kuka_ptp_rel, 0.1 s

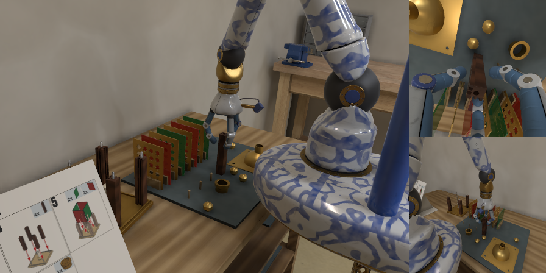R joints -13 24 -26 133 23 27 -108, 385 -60 118, 0 -1 -100, 23 97 -1, 39, tips 0 -28 147, 24 14 146, -24 14 146. Torso joints 579. Base. Camera -58 820 542, 46 -80 -39, -85 -52 6

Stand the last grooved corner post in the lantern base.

PTP_REL {A1 1.14, A2 1.30, A3 1.32, A4 -0.15, A5 1.04, A6 -1.22, A7 -0.88}
